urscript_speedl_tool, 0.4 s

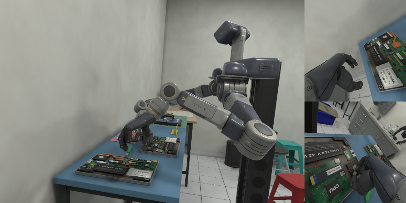R -4 382 1131, 0 100 0, 37 0 -93, 7, tips 17 31 106, 18 64 107, 6 43 74, -10 40 66, -22 39 60. L -46 252 725, 0 100 0, 100 0 2, 52, tips 15 -13 124, 24 -80 125, 7 -80 125, -10 -40 66, -22 -39 60. Base. Camera 404, 1 11 99, 100 -7 0

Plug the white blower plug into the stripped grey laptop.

speedl(in_tool([0.000, 0.000, 0.000, 0.00, 0.00, 0.00]), a=5) # right
rq_move(255) # right
set_thumb([0.000, 0.015, 0.000]) # right
set_index([0.000, -0.013, 0.000]) # right
set_middle([0.000, 0.000, 0.000]) # right
set_ring([0.000, 0.000, 0.000]) # right
set_little([0.000, 0.000, 0.000]) # right
speedl(in_tool([0.000, 0.000, 0.000, 0.00, 0.00, 0.00]), a=5) # left
rq_move(117) # left
set_thumb([0.000, 0.000, 0.000]) # left
set_index([0.000, 0.000, 0.000]) # left
set_middle([0.000, 0.000, 0.000]) # left
set_ring([0.000, 0.000, 0.000]) # left
set_little([0.000, 0.000, 0.000]) # left
set_base([0.000, 0.000, 0.000])
